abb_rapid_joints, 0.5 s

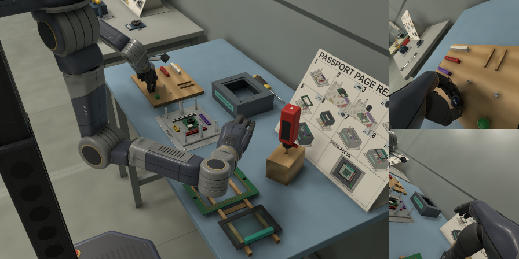R joints 67 10 -16 77 82 -96 -94, 422 -310 149, 48 47 -74, 53 52 67, 96, tips 15 -12 123, 21 106 124, 4 106 125, -13 107 122, -28 104 102. L joints 64 51 -127 96 10 -86 124, 390 284 31, 0 0 -100, -50 -87 0, 19, tips 15 -30 124, 24 -63 125, 6 -64 125, -10 -40 63, -21 -39 57. Torso joints 751. Base. Camera -20 -1079 845, 32 74 -59, 90 -43 -6
T_ROB_R: MoveAbsJ [67.4,9.8,-15.7,77.4,81.6,-96.1,-94.4], vmax, fine, tool0;
T_ROB_R: g_MoveTo 96.0;
T_ROB_R: Set_thumb [15.0,-12.1,123.1];
T_ROB_R: Set_index [21.1,105.7,124.2];
T_ROB_R: Set_middle [4.0,106.3,125.3];
T_ROB_R: Set_ring [-12.5,106.7,121.6];
T_ROB_R: Set_little [-28.1,104.4,102.2];
T_ROB_L: MoveAbsJ [64.3,51.2,-126.8,96.4,9.6,-85.6,124.0], vmax, fine, tool0;
T_ROB_L: g_MoveTo 19.0;
T_ROB_L: Set_thumb [15.1,-29.6,124.2];
T_ROB_L: Set_index [23.9,-63.4,125.4];
T_ROB_L: Set_middle [6.4,-63.7,125.2];
T_ROB_L: Set_ring [-9.6,-40.1,63.5];
T_ROB_L: Set_little [-21.3,-39.2,57.4];
Set_torso [751.1];
Set_base [0.0,0.0,0.0];

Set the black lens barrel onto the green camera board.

T_ROB_R: MoveAbsJ [67.4,9.8,-15.7,77.3,81.6,-96.1,-94.4], vmax, fine, tool0;
T_ROB_R: Set_thumb [14.9,-12.0,123.1];
T_ROB_L: MoveAbsJ [61.2,53.5,-120.1,104.6,14.2,-96.3,123.1], vmax, fine, tool0;
T_ROB_L: g_MoveTo 4.0;
T_ROB_L: Set_thumb [16.1,-43.6,120.2];
T_ROB_L: Set_index [22.8,-55.4,123.4];
T_ROB_L: Set_middle [6.4,-56.7,122.2];
T_ROB_L: Set_ring [-9.5,-40.1,57.8];
T_ROB_L: Set_little [-20.8,-40.0,52.9];
Set_base [0.1,0.0,0.0];
